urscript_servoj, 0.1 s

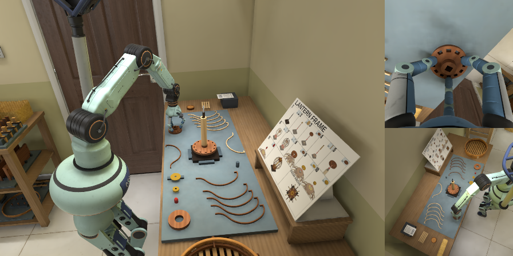R joints -55 50 89 -7 38 -121, 307 464 47, 0 0 -100, -100 -2 0, 54, tips 0 -35 146, 30 18 146, -30 17 147. Torso joints 307. Base. Camera 377 -892 851, 2 86 -52, 100 -6 -5
servoj([-0.9588, 0.8757, 1.5515, -0.1225, 0.6677, -2.1062])
rq_move(159)
set_thumb([0.000, -0.035, 0.146])
set_index([0.030, 0.018, 0.146])
set_middle([-0.030, 0.017, 0.147])
set_torso([0.307])
set_base([0.000, 0.000, 0.0000])

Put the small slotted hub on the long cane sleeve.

servoj([-0.9591, 0.8758, 1.5539, -0.1234, 0.6622, -2.1047])
rq_move(162)
set_thumb([0.000, -0.032, 0.146])
set_index([0.028, 0.016, 0.146])
set_middle([-0.028, 0.016, 0.147])
set_base([0.000, 0.000, 0.0001])
